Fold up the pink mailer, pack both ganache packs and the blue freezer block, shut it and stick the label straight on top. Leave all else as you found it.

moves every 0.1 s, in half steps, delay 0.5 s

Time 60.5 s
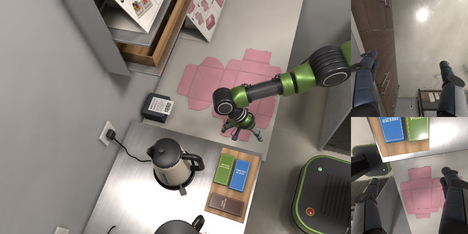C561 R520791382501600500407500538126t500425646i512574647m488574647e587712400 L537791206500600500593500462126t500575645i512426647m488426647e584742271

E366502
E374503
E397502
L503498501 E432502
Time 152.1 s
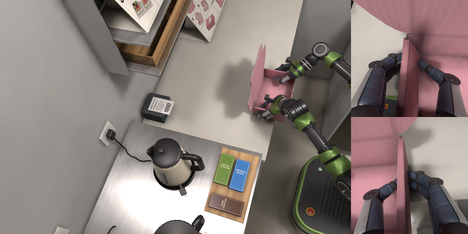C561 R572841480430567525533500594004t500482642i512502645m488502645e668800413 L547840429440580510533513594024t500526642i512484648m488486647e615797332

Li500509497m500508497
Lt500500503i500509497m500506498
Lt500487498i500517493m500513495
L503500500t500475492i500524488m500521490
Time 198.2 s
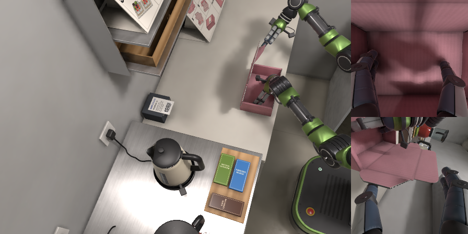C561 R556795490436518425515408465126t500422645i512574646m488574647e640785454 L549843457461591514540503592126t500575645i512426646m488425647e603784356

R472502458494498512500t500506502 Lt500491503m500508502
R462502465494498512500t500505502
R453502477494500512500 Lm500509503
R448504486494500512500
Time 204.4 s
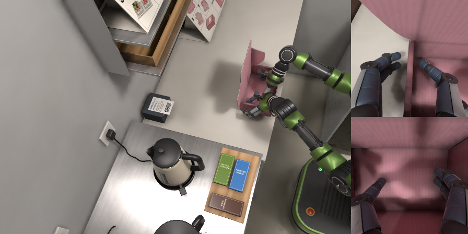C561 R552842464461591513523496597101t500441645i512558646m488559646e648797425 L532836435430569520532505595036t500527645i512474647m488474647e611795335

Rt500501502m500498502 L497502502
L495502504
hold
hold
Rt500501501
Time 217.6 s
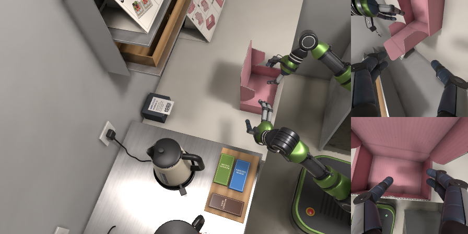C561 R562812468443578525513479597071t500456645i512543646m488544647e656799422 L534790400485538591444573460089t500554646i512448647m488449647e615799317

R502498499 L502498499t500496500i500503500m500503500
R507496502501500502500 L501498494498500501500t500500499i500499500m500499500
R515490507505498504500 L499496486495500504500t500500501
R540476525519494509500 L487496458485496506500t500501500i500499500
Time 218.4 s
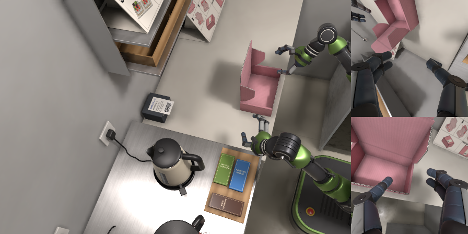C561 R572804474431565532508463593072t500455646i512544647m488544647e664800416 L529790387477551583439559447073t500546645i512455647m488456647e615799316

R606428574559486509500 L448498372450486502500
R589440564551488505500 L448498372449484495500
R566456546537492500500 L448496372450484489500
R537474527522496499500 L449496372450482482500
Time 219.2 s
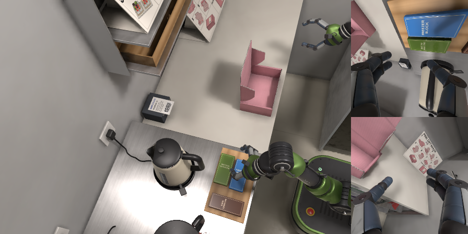C561 R601783495417533546503421562072t500455646i512544647m488544647e668800412 L513789350465581547444522420075t500546645i512455647m488455646e606797317

L477534445481492477500
L491534474
L500520490
L503506498
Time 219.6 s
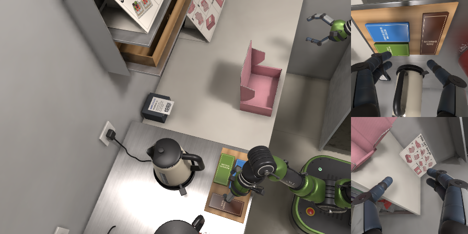C561 R604781498417530547502417556072t500455646i512544647m488544647e668800414 L503790325478596515456504410075t500546645i512455647m488455646e587791318

hold
hold
hold
hold
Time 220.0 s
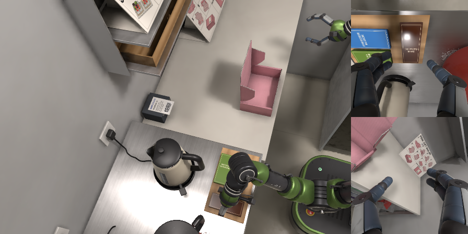C561 R604781498417530547502417556072t500455646i512544647m488544647e668800413 L500795318488599506459501409075t500546645i512455647m488455646e583789317

hold
R504498499 L503498498
hold
L503498498
R503498500
hold
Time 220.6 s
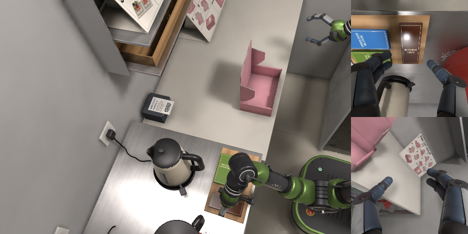C561 R604781498417530547502417556072t500455646i512544647m488544647e668800413 L500795318487599506459500409075t500546645i512455647m488455646e584789317

hold
L500534497500494500500
L498568497500488500500
L499584496500488500500
L499574496500490500500
L500562497
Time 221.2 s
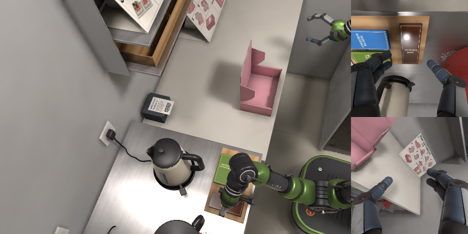C561 R604781498417530547502417556072t500455646i512544647m488544647e668800414 L500795317487599506459500409075t500546645i512455647m488455646e584789317

L502550499
L502532499
hold
L502508499
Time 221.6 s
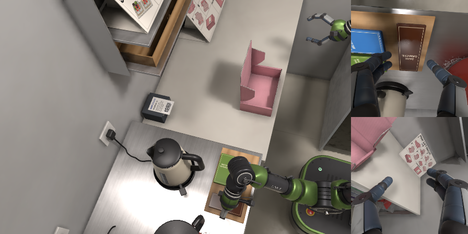C561 R604781498417530547502417556072t500455646i512544647m488544647e668800414 L500806317487599505465500406075t500546645i512455647m488455646e587791317

Li500500501
hold
Lt500496500i500505501m500504500
Lt500488500i500513501m500512500
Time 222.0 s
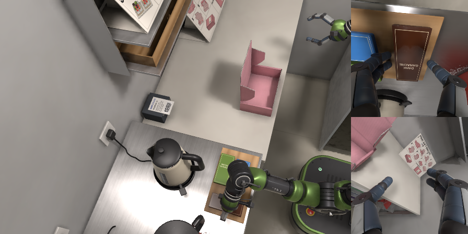C561 R604781498417530547502417556072t500455646i512544647m488544647e668800414 L500813317487599505466501406075t500546645i512455646m488455646e590792316

Lt500488500m500512500
Lt500499500m500512500
Lm500501500
L502508499m500498500
Lt500497499i500502500m500502499
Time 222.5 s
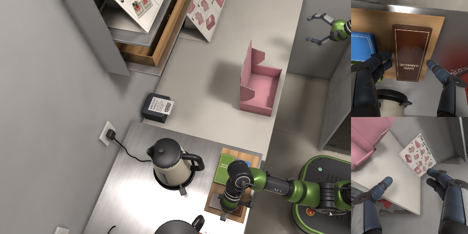C561 R604781498417530547502417556072t500455646i512544647m488544647e668800414 L500813317488599506466502406072t500545645i512455646m488456646e590792316

Lt500490499i500506500m500508499
Lt500485498i500511499m500513498
Lt500484498i500513500m500512498
Lt500485498i500516499m500514498
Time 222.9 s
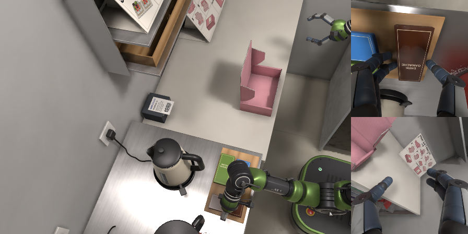C561 R604781498417530547502417556072t500455646i512544647m488544647e668800414 L500813317488599506466502406066t500544646i512457646m488467647e590792316

Lt500486498m500517497
L502500496497500502500m500519496
L503456500498502504500t500486498i500507500m500520496
L509412509498504507500
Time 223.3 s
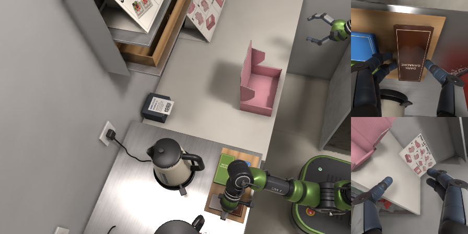C561 R604781498417530547502417556072t500455646i512544647m488544647e668800414 L500813317488599506466502406058t500538645i512458646m488468646e590792316

L526394543500516517500
L551414577503530525500
L568446607504542526500
L574468619504546522500
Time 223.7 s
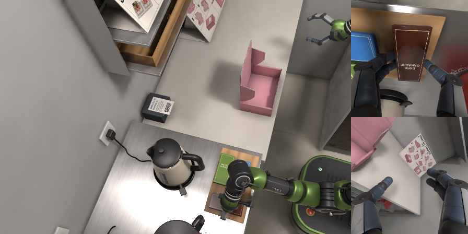C561 R604781498417530547502417556072t500455646i512544647m488544647e668800414 L500813317487599506466501406053t500537645i512466646m488468647e590792316

L574484625503548518500
L574490625502550516500
L572490626503550515500
L574490625504550512500
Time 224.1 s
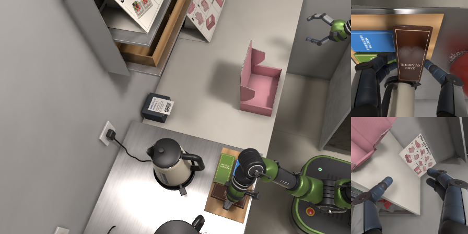C561 R604781498417530547502417556072t500455646i512544647m488544647e668800414 L506796329476597509453497412053t500537645i512466646m488468647e595794319

L574488625504550512500
L574490625503550510500
L572490626504550509500
L572490626504550509500
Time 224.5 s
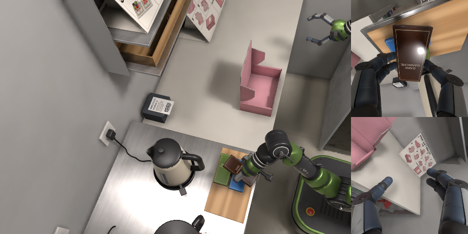C561 R604781498417530547502417556072t500455646i512544647m488544647e668800414 L517794348470594517432491427053t500537645i512466646m488468647e605797320

L572488626506548508500
L572488626506548508500
L570488627506546508500
L569490628503544508500
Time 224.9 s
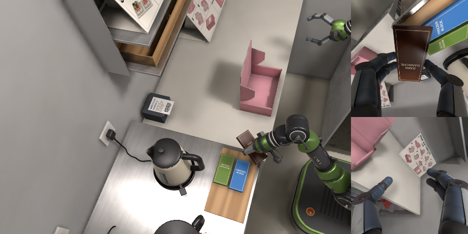C561 R604781498417530547502417556072t500455646i512544647m488544647e668800414 L532792374470591529412486454053t500537645i512466646m488468647e614798321

L563494630502542506500
L555500633501540504500
L547506636500536503500
L539512638497532502500
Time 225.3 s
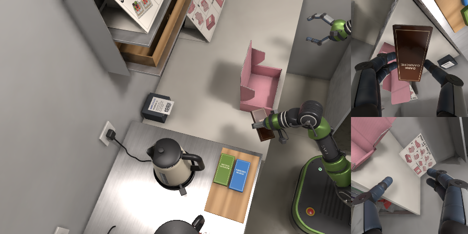C561 R604781498417530547502417556072t500455646i512544647m488544647e668800414 L544790394475589538404482478053t500537645i512466646m488468647e615798323

L526526637492528499500
L511546633486526495500
L493572619479520491500
L475592602472516488500
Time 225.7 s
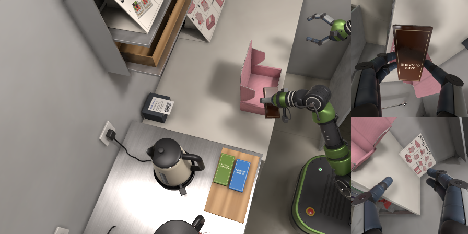C561 R604781498417530547502417556072t500455646i512544647m488544647e668800414 L556790421483588544403478505053t500537645i512466646m488468647e614796334

L467612581465512486500
L464622563464508484500
L471632541469506485500
L477634522480504490500
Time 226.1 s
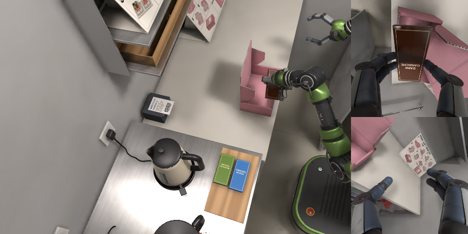C561 R604781498417530547502417556072t500455646i512544647m488544647e668800414 L559796442490591540404480521053t500537645i512466646m488468647e612792345

L485614506489502495500
L489586498
L490564497
L493554498
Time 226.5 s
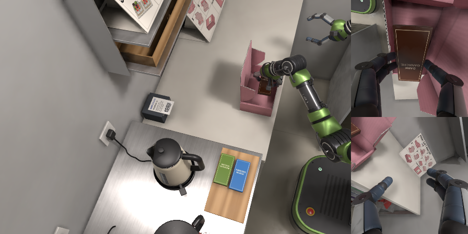C561 R604781498417530547502417556072t500455646i512544647m488544647e668800414 L554819457502598518405496531053t500537645i512466646m488468647e604779363

L496536498
L498518497
hold
hold
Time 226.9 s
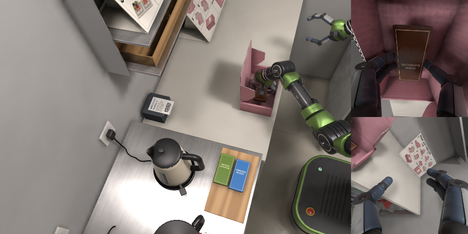C561 R604781498417530547502417556072t500455646i512544647m488544647e668800414 L552836459504599513405500532053t500537645i512466646m488468647e602777366

hold
hold
hold
hold
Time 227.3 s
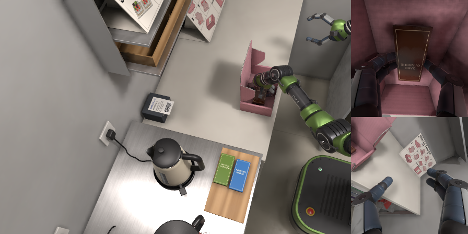C561 R604781498417530547502417556072t500455646i512544647m488544647e668800414 L551842459504599513405500532053t500537645i512466646m488468647e601776367

L499496498
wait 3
L502498496t500488498i500504500m500515497
Lt500496500i500501500m500505499
Lt500501500i500499500m500499500
Lt500502500i500498500m500498500
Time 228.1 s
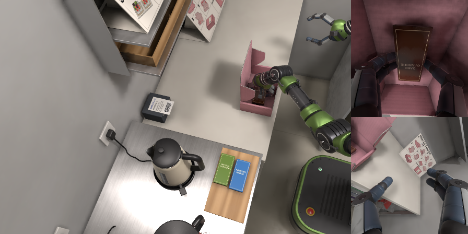C561 R604781498417530547502417556072t500455646i512544647m488544647e668800414 L551842459504599513405500532053t500537645i512466646m488468647e601775367

Lt500503500i500497500m500497500
Lt500504500i500496500m500496500
Lt500512500i500488500m500485500
Lt500509500m500487500
Lt500506500
Lt500501500
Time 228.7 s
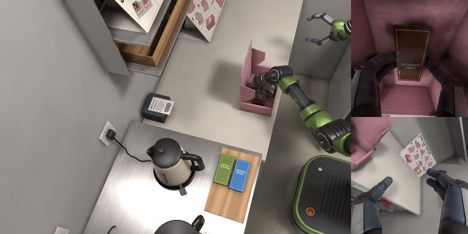C561 R604781498417530547502417556072t500455646i512544647m488544647e668800414 L551842459504599513405500532058t500540645i512464646m488466647e601776367

hold
hold
L500490497
L503448498
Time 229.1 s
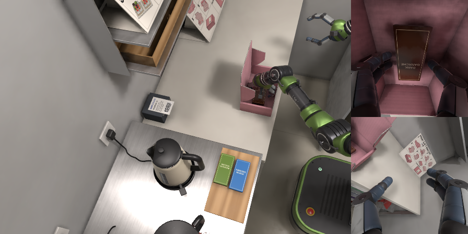C561 R604781498417530547502417556072t500455646i512544647m488544647e668800414 L551842458504599513405500532078t500549645i512455646m488454647e601776367

L506398495
L511364492500498500500
L514354485
L521358467499494498500
L526366447499492498500
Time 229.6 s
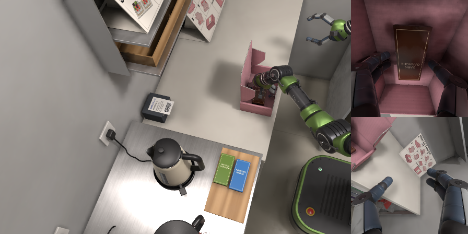C561 R604781498417530547502417556072t500455646i512544647m488544647e668800414 L551841459504599513405500532080t500549645i512453646m488452647e601776367

L531380420499492498500
L530394402499492498500
L514412386499490498500
L489432377499490498500
